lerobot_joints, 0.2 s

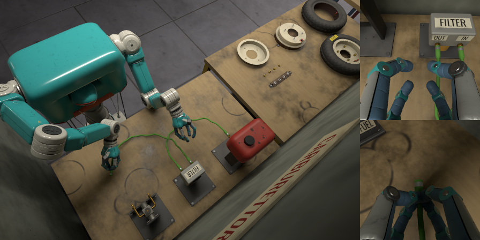R joints 111 14 -116 108 -107 84 113, 429 -101 67, 56 -45 -70, -83 -24 -51, 2, tips 0 -4 117, 5 0 116, 0 11 121, -12 0 121. L joints 33 2 7 120 -2 -104 137, 543 266 170, 74 1 -67, 49 -70 53, 32, tips 0 23 123, 22 0 123, 0 -23 123, -23 0 123. Torso joints 467. Base. Camera 756 -68 1164, -28 32 -90, 61 79 9
{"right_j1.pos": 110.6, "right_j2.pos": 14.0, "right_j3.pos": -115.7, "right_j4.pos": 107.6, "right_j5.pos": -106.9, "right_j6.pos": 83.7, "right_j7.pos": 112.5, "right_grip.pos": 2, "right_thumb_x.pos": 0.0, "right_thumb_y.pos": -4.3, "right_thumb_z.pos": 116.7, "right_index_x.pos": 5.2, "right_index_y.pos": 0.0, "right_index_z.pos": 116.3, "right_middle_x.pos": 0.0, "right_middle_y.pos": 11.3, "right_middle_z.pos": 121.1, "right_ring_x.pos": -12.5, "right_ring_y.pos": 0.0, "right_ring_z.pos": 121.0, "left_j1.pos": 33.4, "left_j2.pos": 1.6, "left_j3.pos": 6.8, "left_j4.pos": 120.3, "left_j5.pos": -2.2, "left_j6.pos": -103.6, "left_j7.pos": 137.3, "left_grip.pos": 26, "left_thumb_x.pos": 0.0, "left_thumb_y.pos": 22.6, "left_thumb_z.pos": 123.2, "left_index_x.pos": 22.4, "left_index_y.pos": 0.0, "left_index_z.pos": 123.0, "left_middle_x.pos": 0.0, "left_middle_y.pos": -23.1, "left_middle_z.pos": 123.4, "left_ring_x.pos": -23.1, "left_ring_y.pos": 0.0, "left_ring_z.pos": 123.2, "t1.pos": 466.9, "forward.pos": 0.0, "left.pos": 0.0, "turn_left.pos": 0.0}

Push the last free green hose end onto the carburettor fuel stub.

{"right_j1.pos": 111.4, "right_j2.pos": 17.9, "right_j3.pos": -118.1, "right_j4.pos": 109.1, "right_j5.pos": -114.5, "right_j6.pos": 78.0, "right_j7.pos": 105.3, "right_grip.pos": 0, "right_thumb_x.pos": 0.0, "right_thumb_y.pos": 13.5, "right_thumb_z.pos": 101.5, "right_index_x.pos": -22.6, "right_index_y.pos": 0.0, "right_index_z.pos": 90.6, "right_middle_x.pos": 0.0, "right_middle_y.pos": -25.4, "right_middle_z.pos": 85.8, "right_ring_x.pos": 24.5, "right_ring_y.pos": 0.0, "right_ring_z.pos": 85.0, "left_j1.pos": 33.4, "left_j2.pos": 1.6, "left_j3.pos": 6.8, "left_j4.pos": 120.3, "left_j5.pos": -2.3, "left_j6.pos": -103.6, "left_j7.pos": 137.3, "left_grip.pos": 26, "left_thumb_x.pos": 0.0, "left_thumb_y.pos": 22.9, "left_thumb_z.pos": 122.7, "left_index_x.pos": 22.8, "left_index_y.pos": 0.0, "left_index_z.pos": 123.1, "left_middle_x.pos": 0.0, "left_middle_y.pos": -22.9, "left_middle_z.pos": 124.0, "left_ring_x.pos": -23.4, "left_ring_y.pos": 0.0, "left_ring_z.pos": 123.2, "t1.pos": 466.9, "forward.pos": 0.0, "left.pos": 0.0, "turn_left.pos": 0.0}
